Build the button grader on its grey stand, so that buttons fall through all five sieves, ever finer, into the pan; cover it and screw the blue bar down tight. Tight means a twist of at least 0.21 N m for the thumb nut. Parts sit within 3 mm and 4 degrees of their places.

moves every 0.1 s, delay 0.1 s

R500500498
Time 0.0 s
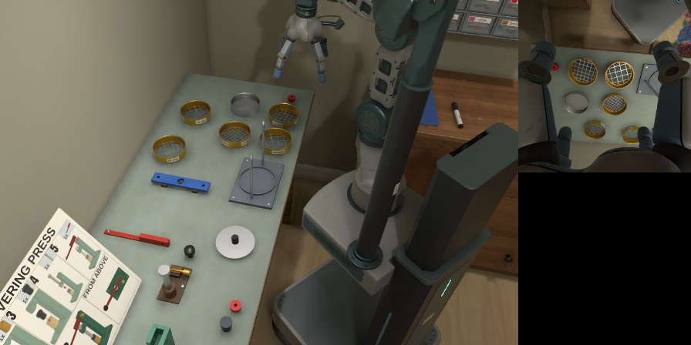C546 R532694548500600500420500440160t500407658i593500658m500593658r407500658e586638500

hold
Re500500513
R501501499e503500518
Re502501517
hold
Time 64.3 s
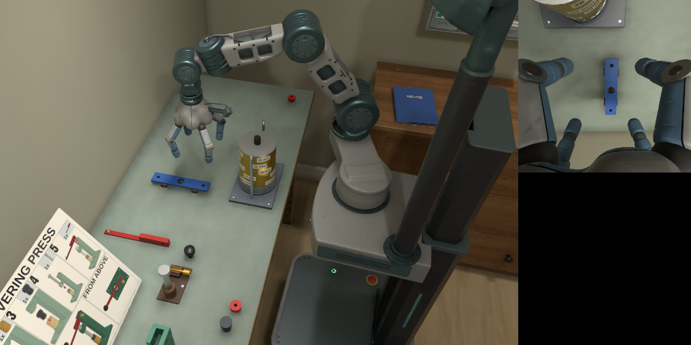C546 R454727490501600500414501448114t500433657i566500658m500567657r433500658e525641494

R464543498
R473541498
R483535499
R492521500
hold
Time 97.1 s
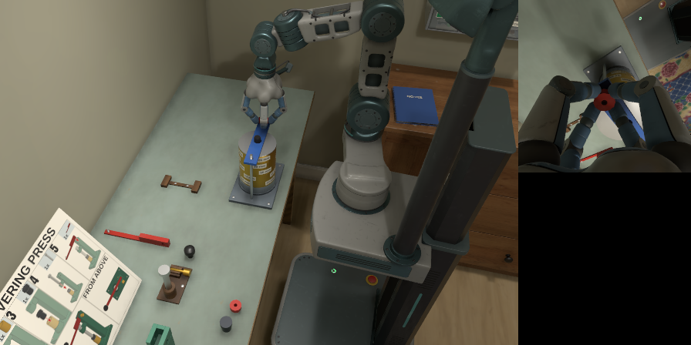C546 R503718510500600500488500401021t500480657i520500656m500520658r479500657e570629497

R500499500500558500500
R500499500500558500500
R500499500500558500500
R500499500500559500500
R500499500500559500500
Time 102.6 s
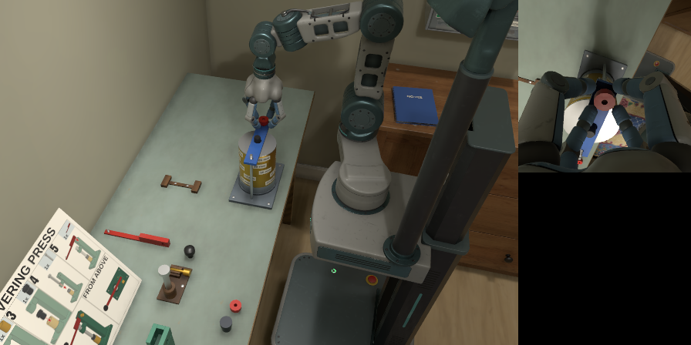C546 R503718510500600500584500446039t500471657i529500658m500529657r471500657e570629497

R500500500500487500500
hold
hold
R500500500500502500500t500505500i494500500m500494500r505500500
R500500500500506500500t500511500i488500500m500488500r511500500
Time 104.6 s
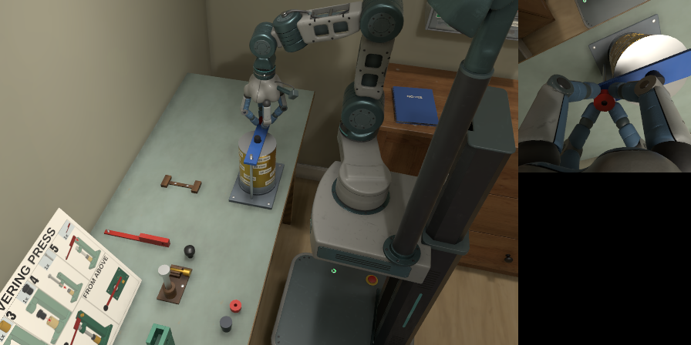C546 R503718510500600500400500495023t500479656i521500657m500521656r479500656e570629497

R500499500500559500500
R500499500500559500500
R500498500500558500500
R500498500500558500500e501500502
R500499500499558500500
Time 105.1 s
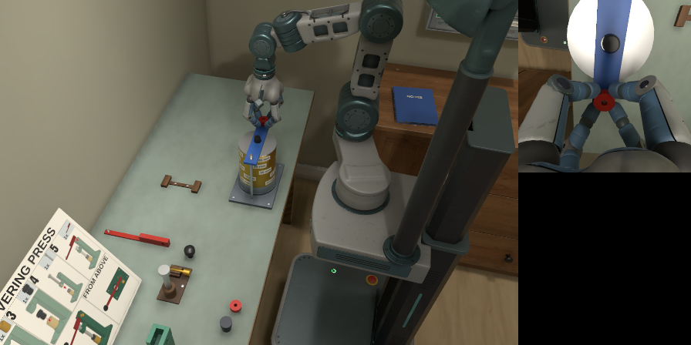C546 R503718510500600500448500586023t500479656i520500657m500521656r479500656e570629496

R501499500500558501500
R500499500500559500500
R500498500500559500500
R500499500500558500500
R500499499500558500500
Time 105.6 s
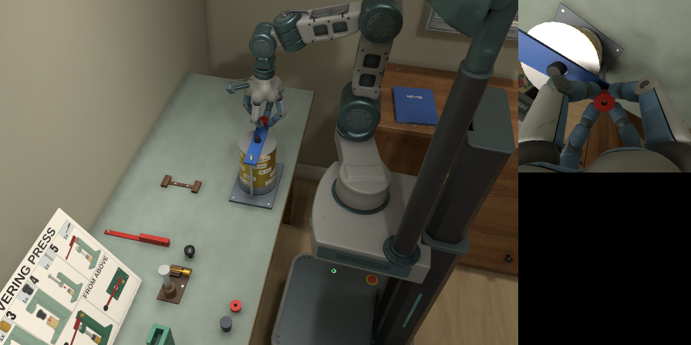C546 R503718510500600500560500580023t500479656i520500657m500521656r479500656e570629496

R500498499500559500500
R500499500500558500500
R500499499500554500500e502500502
R500498499500535501500
hold
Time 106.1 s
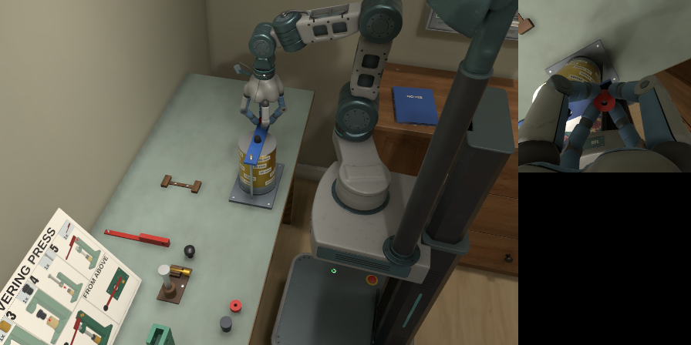C546 R503718510500600500600500502023t500479656i521500657m500521656r479500656e570629496

R500499499500502500500
hold
R500498500t500510495i481500490m500482490r519500490
Rt500503498i494500497m500494497r507500497
R500497500t500499500i501500500m500501500r499500500
Rt500497500i503500500m500503500r497500500
R500496500t500496500i504500500m500505500r495500500
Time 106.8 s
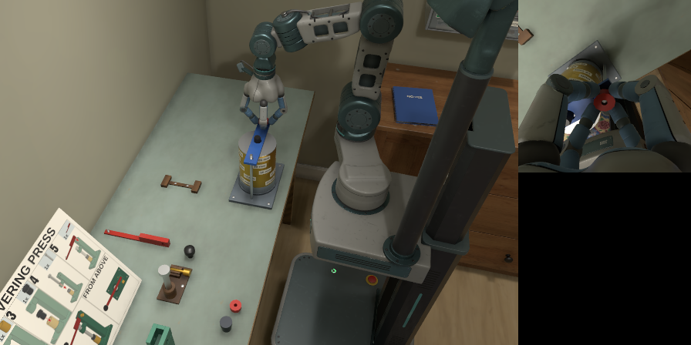C546 R503718510500600500600500497026t500477656i522500657m500522657r477500657e570629496

R500487499500499500500t500482501i519500500m500518500r482500500
R500478497500496500500t500475501i526500500m500526500r475500500
R498474484500489500500m500521500r480500500
R495474469500481500500
R493483456500471499500t500497500i504500500m500504500
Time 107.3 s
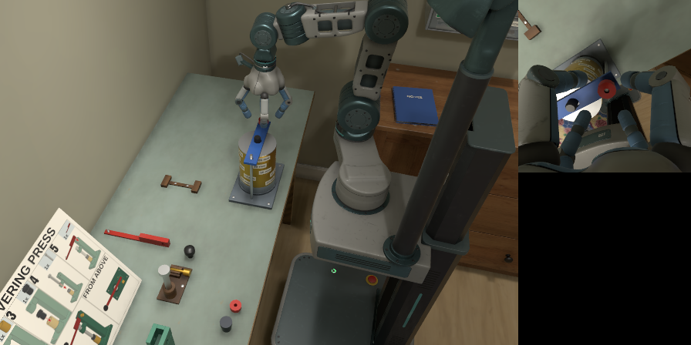C546 R503710507499600500600501505073t500453657i546500657m500546657r455500657e573629496

R492493450500463499500
R493501448500459499500
R493504448500457500500
R492507448499456500500
R492509448499457500500
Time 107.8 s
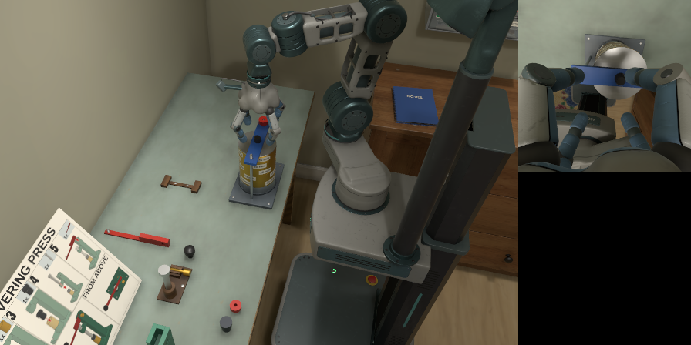C546 R499706481500600501575500566080t500450657i550500657m500549657r451500657e569630498

R492511449499457500500
R493512449499457500500
R493513449499457500500
R493514449500457500500
R492514450500457500500
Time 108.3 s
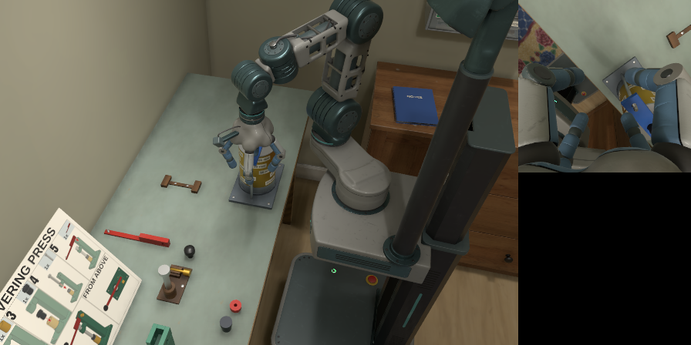C546 R495713451500600500496500600080t500450657i550500657m500549657r451500657e549629491

R492514450499457500500
R493514450499457500500
R493514450499457500500
R492514449499457500500
R492514449499457500500
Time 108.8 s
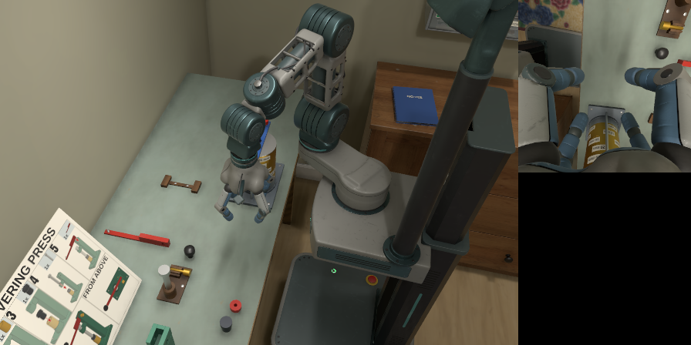C546 R491720424500600500425500566080t500450657i550500657m500549657r451500657e532630474

R493514450499456500500
R493515450499456501500
R493518451500457501500
R494522453500459501500
R494531461499466500500
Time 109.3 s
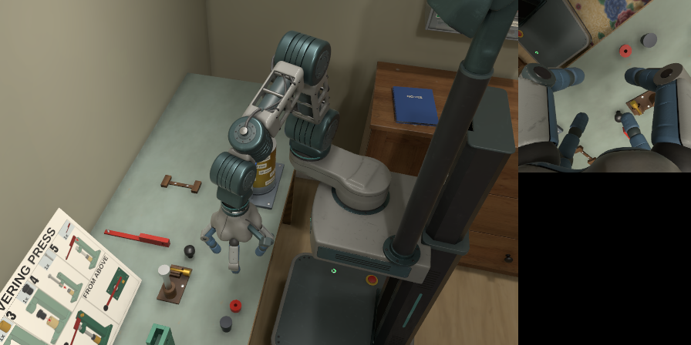C546 R487729397500600501400500491080t500450657i550500657m500549657r451500657e520635451

R495538470499474500500e485520468
R497538482499484500500
R499532492499492501500
R500518498
hold
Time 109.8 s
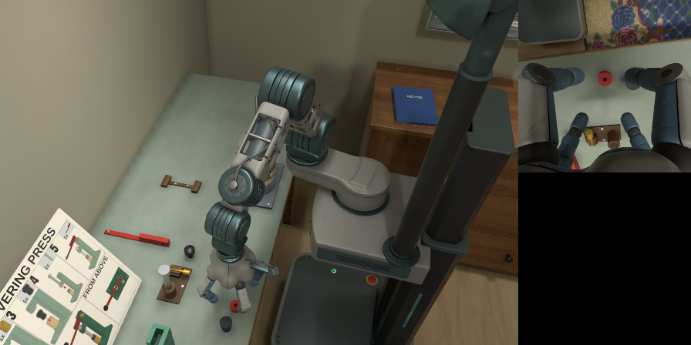C546 R486746385500600500410501457080t500450657i550500657m500549657r451500657e514642439

R500501501
R500500501
R500502501t500506500i494500500m500495500r505500500
R501515500t500512500i488500500m500488500r511500500
R501529500t500512500i488500500r511500500
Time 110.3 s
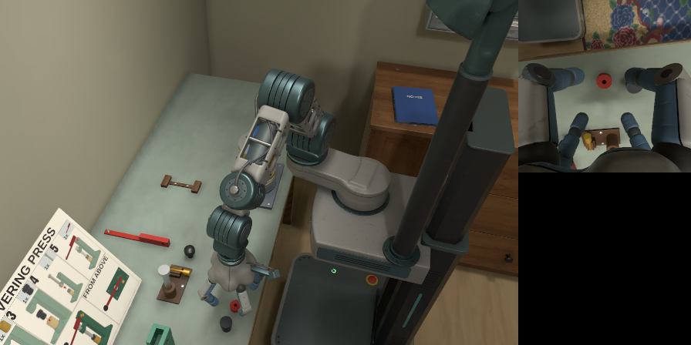C546 R486748385500600500410500457078t500452657i548500657m500549657r452500657e514643439

R501532500t500512500i488500500m500489500r511500500
R500527501t500511500i488500500m500489500r511500500
R500519501t500512500i488500500m500489500r511500500
R500513500t500512500i488500500m500489500r511500500
R500507500t500510500i488500500m500489500r511500500
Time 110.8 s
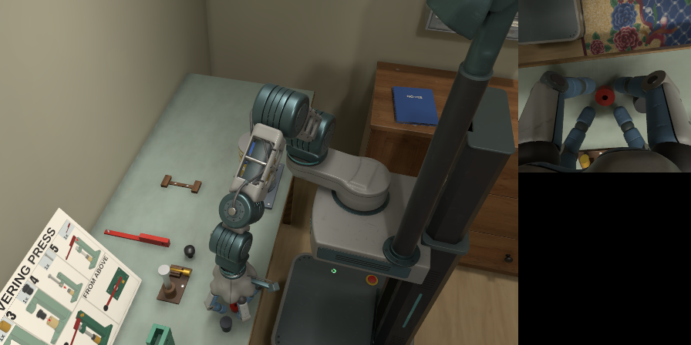C546 R486762386500600500409500457040t500472657i530500657m500531657r469500657e511648433

Rt500505500i495500500m500490500r510500500
Rt500501500m500498500r504500500
Rt500503499i495500498m500496498r503500499
R501498501500499500500t500508496i487500494m500489494r509500495
R501487505500497500500t500510495i484500493m500485493r513500493
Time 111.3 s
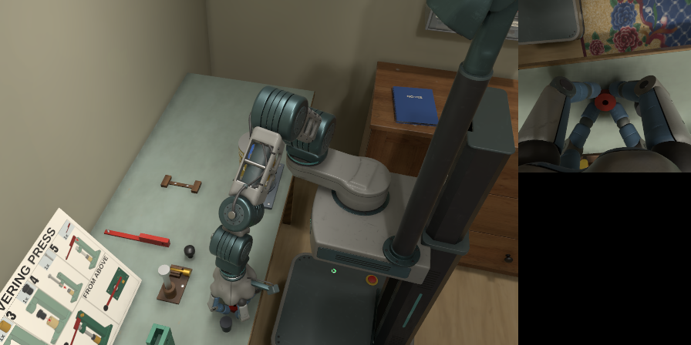C546 R486764386500600500410500457025t500479658i522500658m500523658r478500658e511649432

R501474512500493500500
R502466525500482500500t500509496i485500493m500485493r513500494
R503464537501470500500t500510495i484500492m500484492r514500493
R504465544501461500500t500511495i482500491m500482491r516500492
R505467546501456499500t500513494i480500490m500480490r518500491
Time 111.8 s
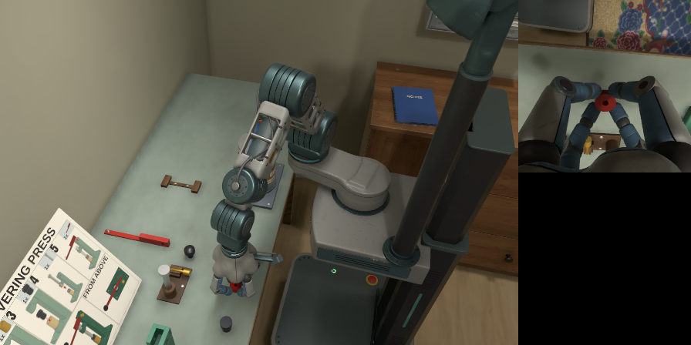C546 R487751396499600500424499435022t500481657i520500657m500522657r479500657e516641445

R505469548501454499500i479500489m500479489r519500490
R504470548501454500500
R504470548501454500500
R505469548501454499500
R505469549501454499500
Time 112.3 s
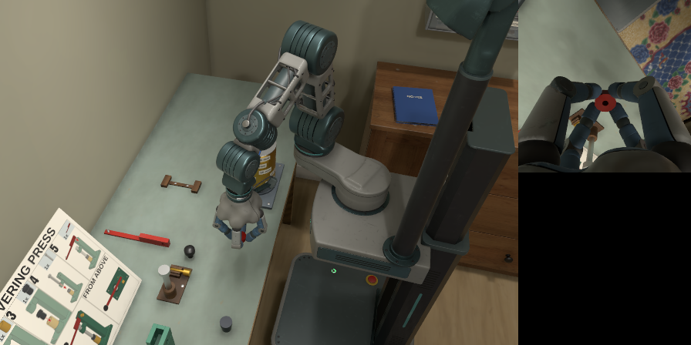C546 R489734421499600500496500400022t500481657i520500657m500522657r479500657e528632470

R504470549501454500500
R504470548501454500500
R504469548501454500500
R504469548501455500500e532498523
R504470548501455500500e530498518
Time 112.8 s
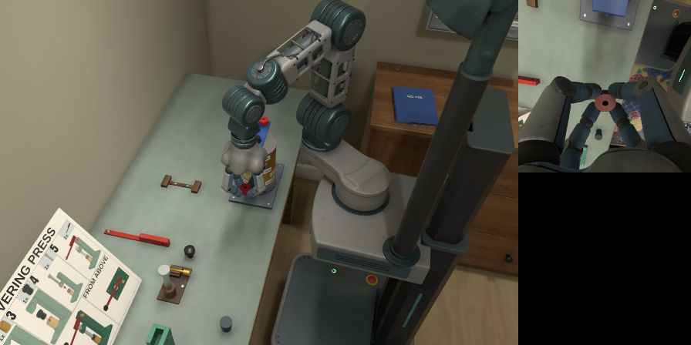C546 R492717446500600500573500431022t500481657i520500657m500522657r479500657e546630489

R504472548501460500500e530499514
R505476547501467500500
R504489538501479500500
R502502527501490499500
R500505514
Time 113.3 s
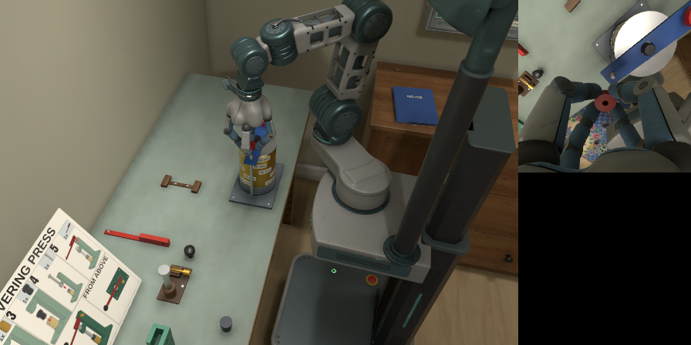C546 R494705472500600500600500490022t500481657i520500657m500522657r479500657e562629496

R500502504501499500500
hold
hold
R500508499500498500500
R500515499500496500500
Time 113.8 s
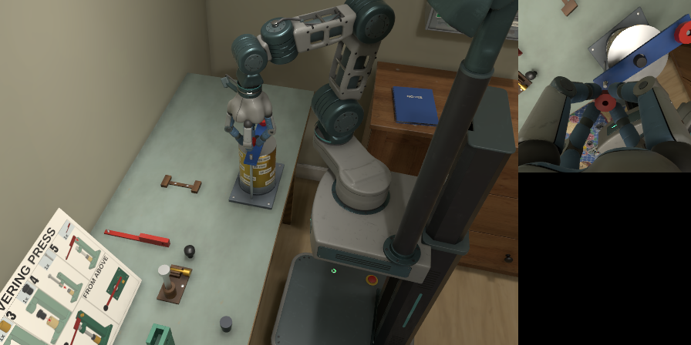C546 R494706474500600500600500492022t500481657i520500657m500522657r479500657e562629496

R500516499500495500500
R501514500500495500500
R501511500500495500500
R500509500500495500500
R499506500
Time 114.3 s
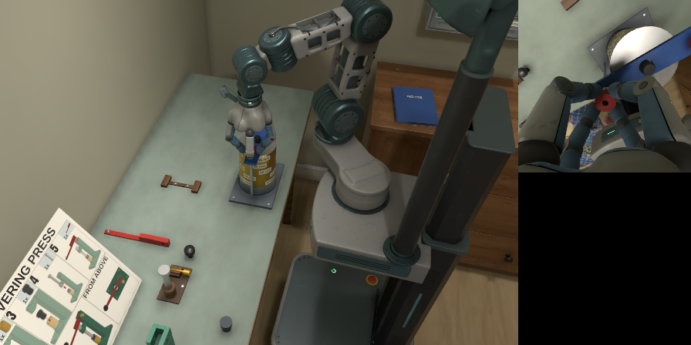C546 R495714474500600500600500502022t500481657i520500657m500522657r479500657e560629495

R500505500
hold
hold
hold
R500502500t500515492i474500485m501475486r523500487
